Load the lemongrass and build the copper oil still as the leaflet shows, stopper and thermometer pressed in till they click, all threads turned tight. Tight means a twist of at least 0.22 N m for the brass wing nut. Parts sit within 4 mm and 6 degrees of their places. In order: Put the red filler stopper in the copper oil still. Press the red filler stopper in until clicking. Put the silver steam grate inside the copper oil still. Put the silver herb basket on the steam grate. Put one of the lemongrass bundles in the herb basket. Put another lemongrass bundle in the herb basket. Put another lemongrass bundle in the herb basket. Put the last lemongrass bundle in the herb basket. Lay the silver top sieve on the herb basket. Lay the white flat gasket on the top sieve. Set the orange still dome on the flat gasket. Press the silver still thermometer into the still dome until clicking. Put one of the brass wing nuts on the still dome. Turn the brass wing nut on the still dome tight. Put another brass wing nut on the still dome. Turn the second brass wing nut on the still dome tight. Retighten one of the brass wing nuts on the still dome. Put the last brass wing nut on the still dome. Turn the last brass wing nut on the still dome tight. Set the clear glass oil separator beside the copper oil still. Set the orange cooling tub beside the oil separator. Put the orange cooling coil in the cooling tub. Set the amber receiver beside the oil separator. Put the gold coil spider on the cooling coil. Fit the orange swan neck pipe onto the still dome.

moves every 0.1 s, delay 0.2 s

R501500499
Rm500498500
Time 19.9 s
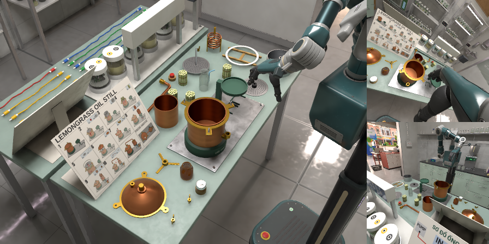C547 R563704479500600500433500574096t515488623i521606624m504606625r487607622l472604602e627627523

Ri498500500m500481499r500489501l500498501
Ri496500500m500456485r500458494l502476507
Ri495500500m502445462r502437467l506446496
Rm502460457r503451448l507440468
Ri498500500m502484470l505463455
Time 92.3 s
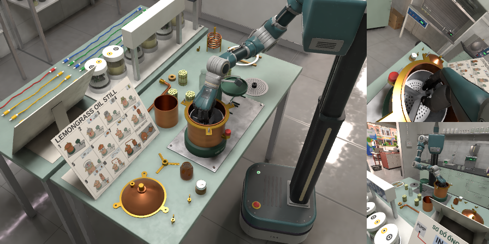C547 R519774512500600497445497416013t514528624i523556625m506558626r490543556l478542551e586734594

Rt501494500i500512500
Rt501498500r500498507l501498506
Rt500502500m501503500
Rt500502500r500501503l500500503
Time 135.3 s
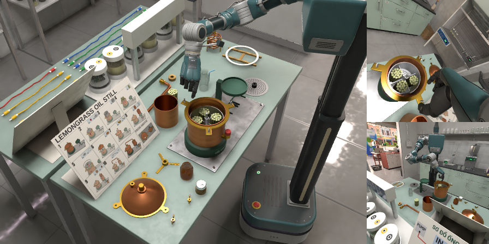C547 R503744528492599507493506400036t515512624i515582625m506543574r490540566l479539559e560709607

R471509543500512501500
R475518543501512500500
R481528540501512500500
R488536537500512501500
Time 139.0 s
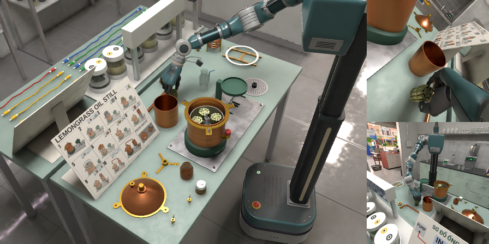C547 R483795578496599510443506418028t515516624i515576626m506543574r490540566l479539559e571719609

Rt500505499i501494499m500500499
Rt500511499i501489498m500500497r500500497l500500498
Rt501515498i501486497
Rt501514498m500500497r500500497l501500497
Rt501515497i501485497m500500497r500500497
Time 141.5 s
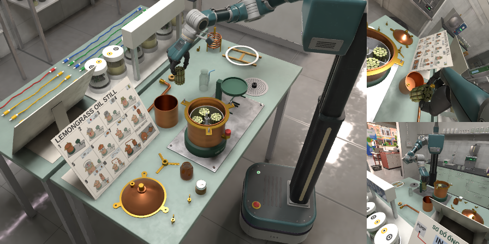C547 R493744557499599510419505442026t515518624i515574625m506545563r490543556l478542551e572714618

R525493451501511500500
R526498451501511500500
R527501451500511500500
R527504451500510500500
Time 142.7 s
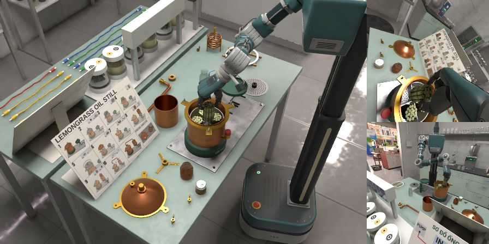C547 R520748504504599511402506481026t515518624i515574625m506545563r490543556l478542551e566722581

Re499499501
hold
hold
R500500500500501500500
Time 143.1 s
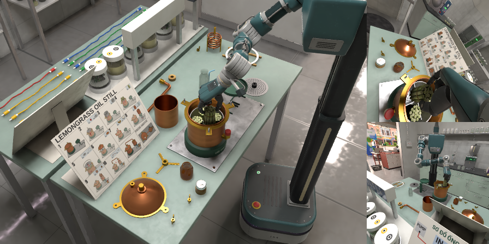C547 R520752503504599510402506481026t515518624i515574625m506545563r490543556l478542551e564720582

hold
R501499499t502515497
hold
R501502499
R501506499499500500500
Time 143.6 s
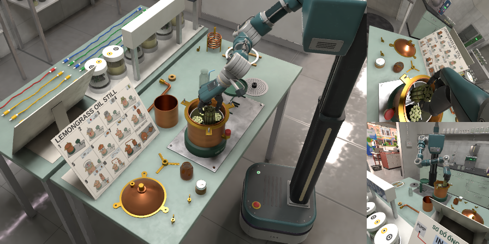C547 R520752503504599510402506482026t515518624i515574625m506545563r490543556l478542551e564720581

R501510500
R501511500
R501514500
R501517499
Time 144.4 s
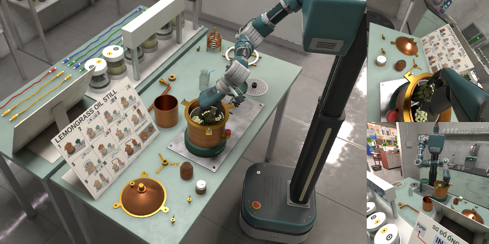C547 R520761503504599509402506482026t516518624i515574625m506545563r490543556l478542551e567723582

R501519500
R501513500
R501507499
R501503499
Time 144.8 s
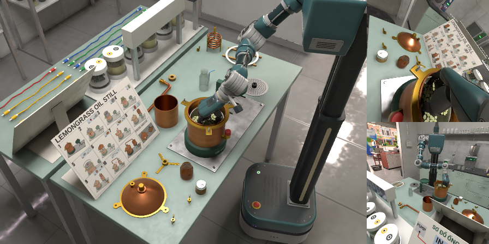C547 R520773503504599510402506482026t516518624i515574625m506545563r490543556l478542551e570725582

hold
hold
hold
hold
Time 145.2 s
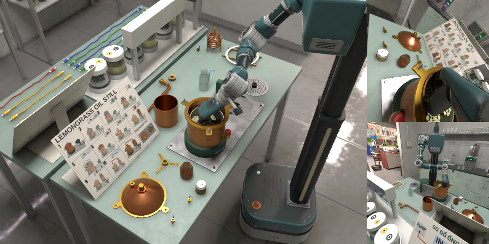C547 R520774503504599509402506482026t516518624i515574625m506545563r490543556l478542551e571726582

hold
R501500500
R501500501
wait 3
Rt500507499i501492499
Rt499500500i500499500
Rt500499500i500501500
Rt500499500i500502500
Rt500499500i500502500
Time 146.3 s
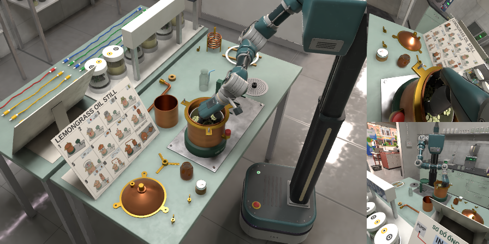C547 R520774504504599509402506482028t516517624i515575625m506545563r490543556l478542551e571726582

Rt500498500i500503500
Rt500495500i500505500m500499504r500500503l500499503
R501500499t500496500m500498507r500499504
Rm500498507r500498507l501498506
Rm500500506l500499503
Rm500500505r500501503l500500503
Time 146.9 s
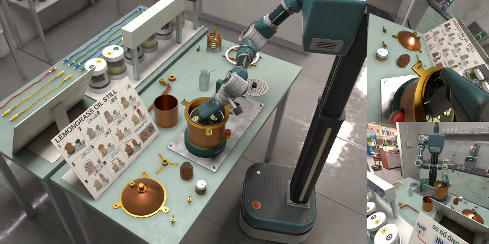C547 R520774504504599509402506482035t515512624i515581625m506544568r490542559l478541554e571726582

R501500500r500500502l500500502
Rr500500502
Rr500499502
Rl501500501
R501493499t500505500i500495500r500499501l501499502
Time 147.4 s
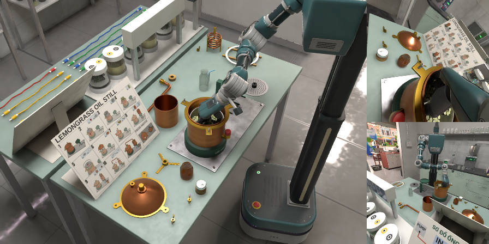C547 R520774504504599509402506482036t516511624i515581625m506543574r490541565l478540558e571726582

R501481500
R498472509500498500500t500505500i500495500
R494469524500496500500t500504500e491489528
R491470537499494500500i500496500l500500499e492486540
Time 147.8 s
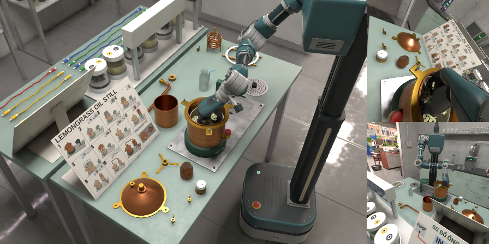C547 R520769504504599509402505481029t516515624i515577625m506543574r490540566l479539560e570725583

R490471544499494500500t499501500i500499500e495485546
R491472546499493500500t499502500i500497500
R491472546499493500500t500501500i500501500
R494474547499493500500l500500501
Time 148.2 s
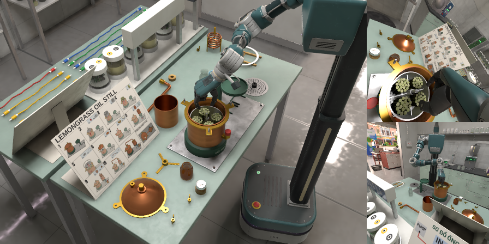C547 R516757520503600508404505473025t515518624i515574625m506543574r490540566l479539559e567720597

R498476548499492500500
R504480549499492499500
R510484550500493499500e522478550
R516489549500493500500e529477550
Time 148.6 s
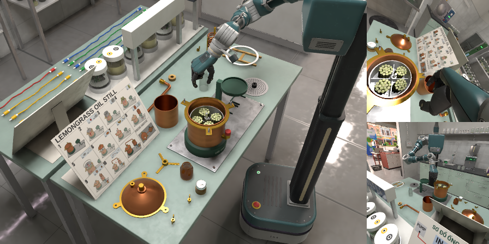C547 R515746541501600507407504462025t515519624i515575625m506543574r490540566l479539560e571713618

R521493548499492500500
R526496547499492499500
R528498546499493499500
R529500545499493500500
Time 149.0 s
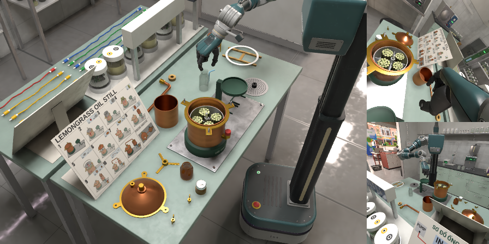C547 R524742565501600506413504451025t515519624i515575625m506543574r490540566l479539560e588701643

R530503545499493500500
R532506543499493499500
R534512539499492499500
R535519534499492500500
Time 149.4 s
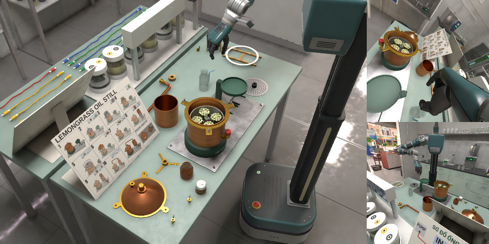C547 R535742582500600505418503443025t515519624i515575625m506543574r490540566l479539560e605691654

R536526529499492500500
R536533522500492499500
R536538515500493499500
R535541510499493500500
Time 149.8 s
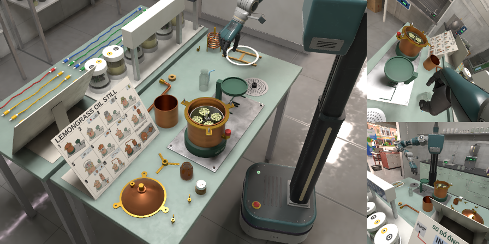C547 R550751596500600503425502434025t515519624i515575625m506543574r490540566l479539560e624677661

R535542508499493500500
R535542507499493500500
R535542507499493500500
R533541506499493500500
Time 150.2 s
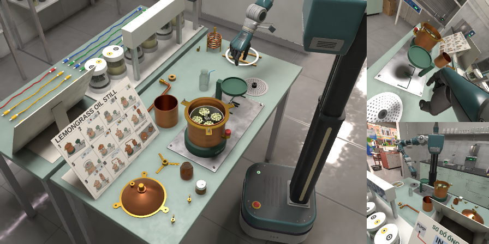C547 R565769601500600502433502426025t515519624i515575625m506543574r490540566l479539560e630674661

R531538505500494500500
R528535504500494500500
R524532503500495500500
R518529502500496500500
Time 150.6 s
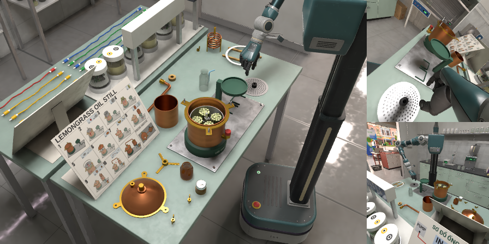C547 R580788604500600501441501419025t515519624i515575625m506543574r490540566l479539560e631678660

R512524500
R506518498499498500500
R502510498
hold
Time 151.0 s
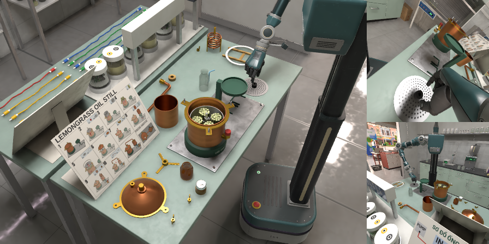C547 R585798605500600501444501417025t515519624i515575625m506543574r490540566l479539560e631683659

hold
hold
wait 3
R499499496
hold
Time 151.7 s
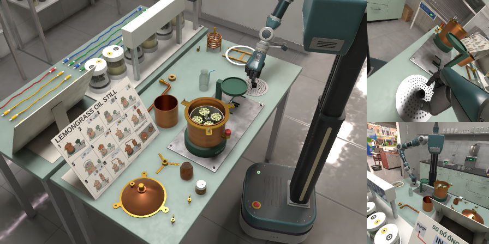C547 R585799605500600500445500417025t515519624i515575625m506543574r490540566l479539560e632685658

R499498496
hold
R500499498
R500500498
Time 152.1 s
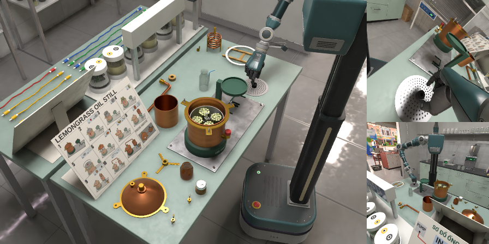C547 R585799605500600500445500417025t515519624i515575625m506543574r490540566l479539560e632685658

R500508498
R500517497501501500500
R500519497
R500515498
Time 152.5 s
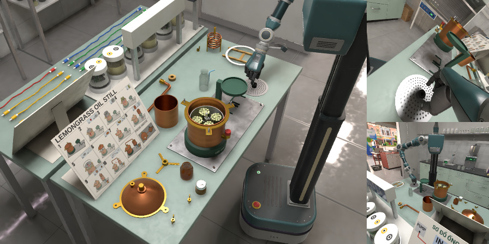C547 R585803605500600500444501417025t515519624i515575625m506543574r490540566l479539560e632689657

R501508498
hold
hold
Rt500501500i500498500
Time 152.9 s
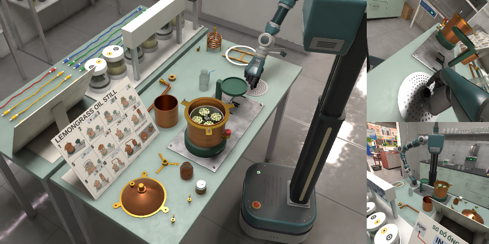C547 R585807605500600501444501417025t515519624i515575625m506543574r490540566l479539560e632692655

Rt500505500i500495500
hold
Ri500495500
Rt500504500i500495500
Ri500495500
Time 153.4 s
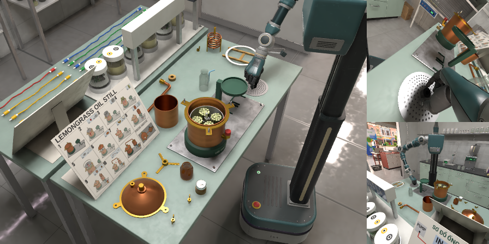C547 R585807605500600501444501417018t515523624i515570625m506543574r490540566l479539560e632692655

Rt500504500i500495500
Rt500504500i500495500
R500500498t499499500i500494500
Rt500503499i500496499l500500499
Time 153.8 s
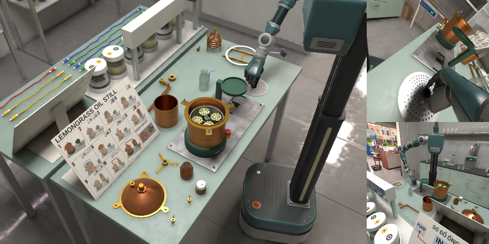C547 R585807605500600501444501417013t516526624i515565626m506543574r490540566l479539560e632692655

Rt500508498i501492497m500500498r500501498l501501498
Rt501512497i501491497m500500497r500500497l501500497
Rm500500497r500500497l501500497
Ri501492498m500500497r500500497
Rt500506499i501495499m500500497r500500497l500500497
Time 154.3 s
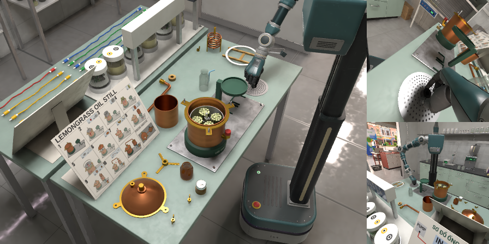C547 R585807605500600501444501417011t515527624i515563625m506543572r490540564l479539558e632693655

Rt500505499m500500497r500500497
Rm500500497r500501498l500501498
R500498498
R499490498
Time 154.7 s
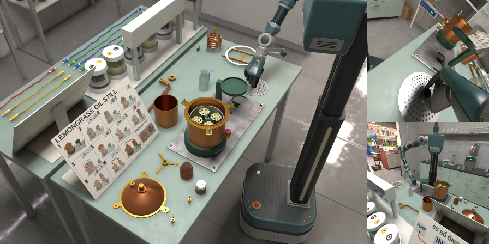C547 R585807605500600501444501417011t515527624i515563626m507544568r491540560l479539554e632693655

R499479498
R499467498e491469512
R500457498e492460513
R499448498t501508499i501493498r499501499l500501500
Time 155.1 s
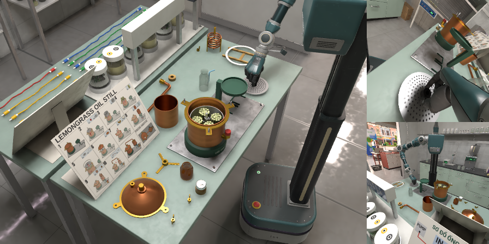C547 R585802605500600501444501417011t515527624i516563626m507544567r491541560l479540554e630685658

R500444496500500499500t501509498i501492497m500501499l500501499
R501443495t501510498i501491497m500501498r499501498
R501443495t501511497i501490497m500501498r500501498l500501498
R499443494t501512497i502489497m500500498r500501498
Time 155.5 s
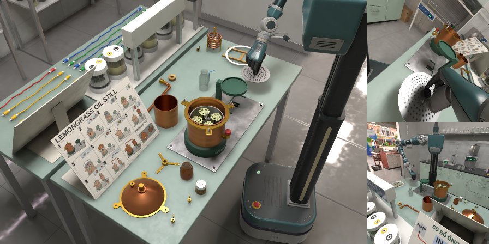C547 R584780605500600501444501417011t515527624i516563625m507544566r490542559l479541553e635667662

R496445492500499500500m500500498
R486457482499494499500r500501499
R475472469498490498500i501489497
R465488460497487498500
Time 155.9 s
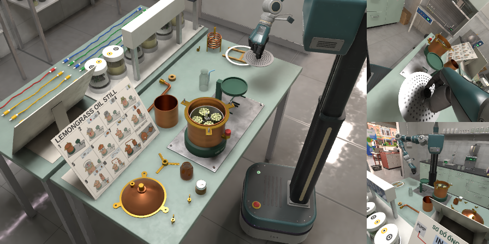C547 R584756604500600501445501417010t516528624i516563625m507545563r490543557l478542551e642654661

R461499458498487499500
R460502457500488500500
R461500457501490501500e448543493
R462495457502492502500e446535488
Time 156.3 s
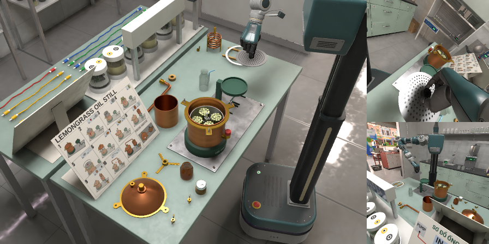C547 R571752590503600498459500409010t516528624i516563625m507545563r490543556l478542551e631668662

R463491458503493503500
R464488458503495503500
R465485458503496503500
R466481457504498504500
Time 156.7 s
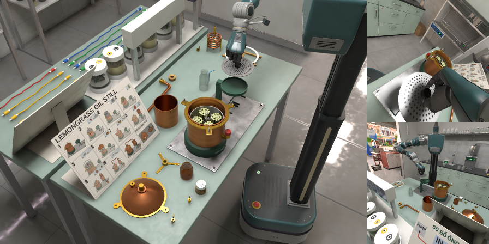C547 R552750571500600502472502404010t516528624i516563625m507545563r490543556l478542551e602688655

R468478457504499505500
R471475457503500505500
R474473457502501505500
R477471457501503505500e458496468
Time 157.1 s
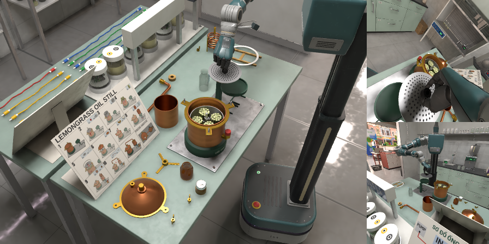C547 R536742553495600507475506403010t516528624i516563625m507545563r490543556l478542551e580693642

R480468457501503505500
R483466457500504504500
R485465457499505504500
R487464457499506504500
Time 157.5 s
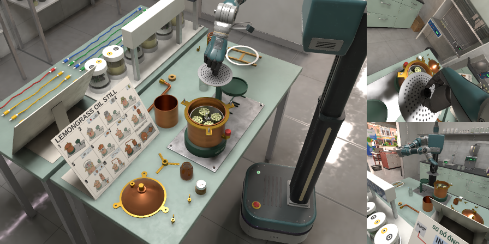C547 R527731538490599509472506404010t516528624i516563625m507545563r490543556l478542551e566692632

R488463458499507503500
R491464466497510499500
R493466476495513494500
R495479486493514491500
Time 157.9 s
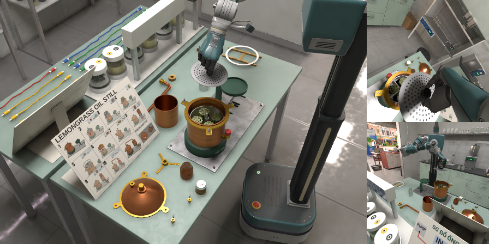C547 R520716520486599509463504407010t516528624i516563625m507545563r490543556l478542551e552687616

R498496491493513491500
R500521495496509494500
R501542497
R501555499
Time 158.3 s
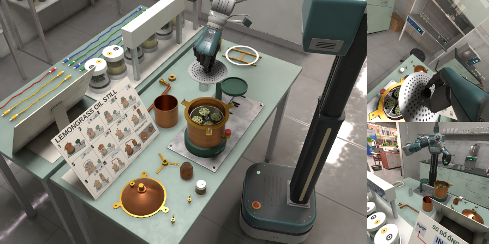C547 R518708512499600501445500417010t516528624i516563625m507545563r490543556l478542551e549687608

R501557500500500500500
R501557499e516526503
R501556499e515523502
R501551499e514521501
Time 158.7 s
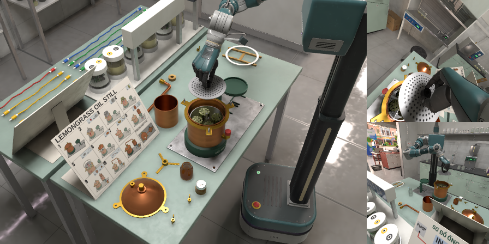C547 R518728512501600501443501418010t516528624i516563625m507545563r490543556l478542551e553697609

R502545499e513519499
R501534499
R501523499
R501512499
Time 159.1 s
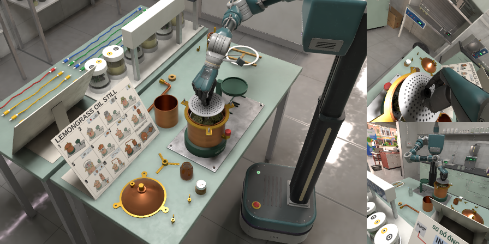C547 R518752512501600501443501418010t516528624i516563625m507545563r490543556l478542551e560707609

hold
hold
hold
hold
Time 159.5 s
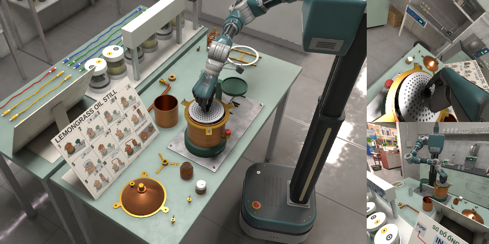C547 R518757513501600501444501417010t516528624i516563625m507545563r490543556l478542551e561709609

hold
hold
R502500499
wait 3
R502503499500500501500
R503507499499500503500
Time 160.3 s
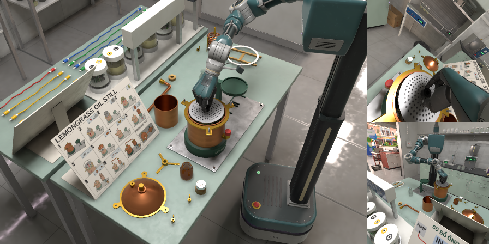C547 R518757513501600501443501418010t516528624i516563625m507545563r490543556l478542551e562709609

R503510499
R502510499
R501510499
R501509498
